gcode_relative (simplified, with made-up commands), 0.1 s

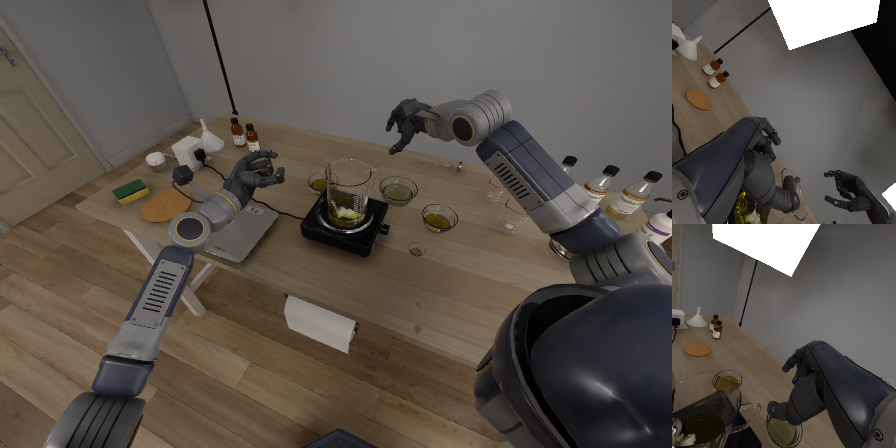R 607 -381 306, 46 19 -86, 87 -28 40, 32, tips 15 15 125, 15 79 126, 7 43 74, -10 39 65, -21 39 59. L 624 -117 297, 0 -99 11, -100 0 3, 32, tips 16 -14 108, 16 -79 109, 6 -43 74, -10 -40 66, -21 -38 59. Camera 109 -33 631, 64 -26 -72, -38 -92 0

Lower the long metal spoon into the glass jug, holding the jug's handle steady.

T1 G91 G1 X-6.0 Y-2.7 Z17.7 A0.0 B0.0 C0.0 S32.0
T2 G91 G1 X0.0 Y0.0 Z0.0 A0.0 B0.0 C0.0 S32.2
